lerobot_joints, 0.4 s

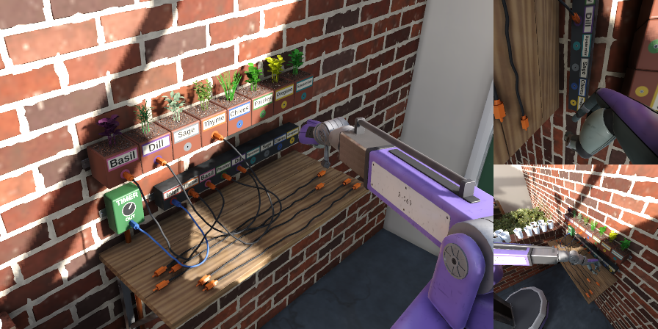R joints 31 81 124 -10 -23 -54, 698 -427 135, 14 -77 -63, 98 20 -3, 7, tips 15 29 122, 15 66 123, 6 36 87, -9 32 78, -18 33 70. Torso joints 709. Base. Camera -41 696 878, 58 -62 -53, -73 -68 0
{"j1.pos": 30.7, "j2.pos": 81.2, "j3.pos": 124.3, "j4.pos": -10.1, "j5.pos": -22.9, "j6.pos": -54.1, "grip.pos": 7, "thumb_x.pos": 14.9, "thumb_y.pos": 29.2, "thumb_z.pos": 121.9, "index_x.pos": 15.5, "index_y.pos": 66.1, "index_z.pos": 122.6, "middle_x.pos": 6.4, "middle_y.pos": 36.1, "middle_z.pos": 86.9, "ring_x.pos": -8.6, "ring_y.pos": 31.9, "ring_z.pos": 78.5, "little_x.pos": -18.0, "little_y.pos": 32.6, "little_z.pos": 70.2, "t1.pos": 709.2, "forward.pos": 0.0, "left.pos": 0.0, "turn_left.pos": 0.0}

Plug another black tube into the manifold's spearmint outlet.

{"j1.pos": 29.3, "j2.pos": 75.7, "j3.pos": 154.7, "j4.pos": -47.1, "j5.pos": -22.0, "j6.pos": -15.1, "grip.pos": 8, "thumb_x.pos": 15.0, "thumb_y.pos": 28.9, "thumb_z.pos": 121.7, "index_x.pos": 15.8, "index_y.pos": 66.1, "index_z.pos": 122.4, "middle_x.pos": 6.3, "middle_y.pos": 36.7, "middle_z.pos": 86.4, "ring_x.pos": -8.6, "ring_y.pos": 31.8, "ring_z.pos": 78.2, "little_x.pos": -18.3, "little_y.pos": 32.9, "little_z.pos": 70.9, "t1.pos": 709.2, "forward.pos": 0.1, "left.pos": 0.0, "turn_left.pos": 0.0}
